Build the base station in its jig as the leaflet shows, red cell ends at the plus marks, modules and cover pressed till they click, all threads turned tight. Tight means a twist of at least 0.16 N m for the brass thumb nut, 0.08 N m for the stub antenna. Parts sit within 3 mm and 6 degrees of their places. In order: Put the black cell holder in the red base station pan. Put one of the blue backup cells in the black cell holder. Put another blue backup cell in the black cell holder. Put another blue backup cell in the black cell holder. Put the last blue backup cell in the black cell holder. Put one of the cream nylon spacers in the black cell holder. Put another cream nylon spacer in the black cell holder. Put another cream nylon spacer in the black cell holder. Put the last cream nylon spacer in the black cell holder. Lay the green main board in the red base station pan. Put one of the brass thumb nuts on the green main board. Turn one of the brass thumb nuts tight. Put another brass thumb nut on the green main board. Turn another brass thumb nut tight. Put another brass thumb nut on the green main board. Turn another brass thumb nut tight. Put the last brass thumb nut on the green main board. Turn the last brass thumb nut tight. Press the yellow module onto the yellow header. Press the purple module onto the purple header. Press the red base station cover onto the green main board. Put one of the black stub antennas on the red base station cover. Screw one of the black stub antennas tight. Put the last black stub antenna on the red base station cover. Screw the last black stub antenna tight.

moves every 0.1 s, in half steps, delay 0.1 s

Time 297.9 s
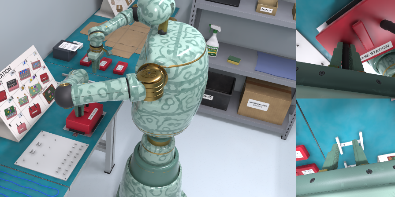C538 R453776661500600502471502404030e504708710 L443790580500600499590500544015e443708512

L496502499500500500509
hold
hold
L501498498502494501500
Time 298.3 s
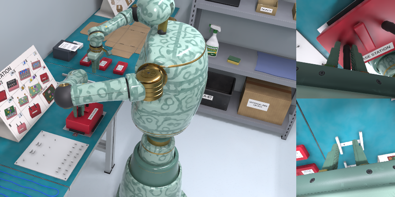C538 R453776661500600502471502404030e504708710 L442790580500600499590500544024e443708512

L501498498500468500500
L500498500500438500500
L500498500500410500500
L501498498500392500500
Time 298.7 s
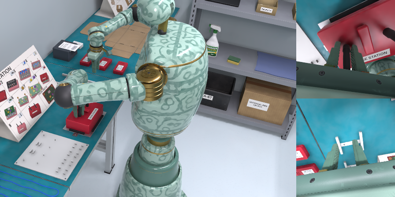C538 R453776661500600502471502404030e504708710 L442790579500600499576500565024e443707512

L501500498500384500500
L501500498500384500500
L501498498500384500500
L501498498498382499500e497480510
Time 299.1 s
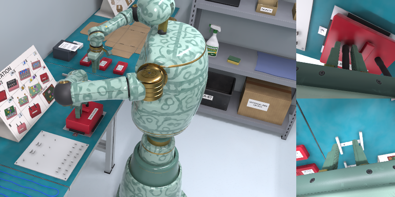C538 R453776661500600502471502404030e504708710 L442790579500600500501500600024e442705513

L503500500498384499500
L503500500500384500500
L503498500500384500500
L501498498498384499500
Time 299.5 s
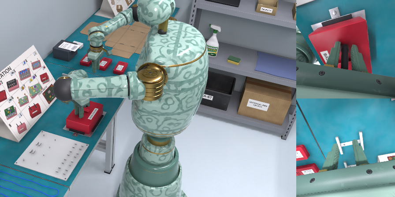C538 R453776661500600502471502404030e504708710 L443790579500600500415500553024e442700515

L502498501498386499500
L502500501498384499500
L502500501500382500500e498478513
L503498500500382500500
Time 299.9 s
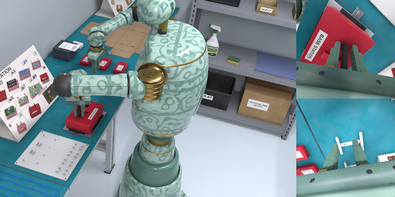C538 R453776661500600502471502404030e504708710 L443790579501600499405500467024e441696517

L503498500500386500500
L502498501498384499500
L500498500498386499500
L500500500500386500500
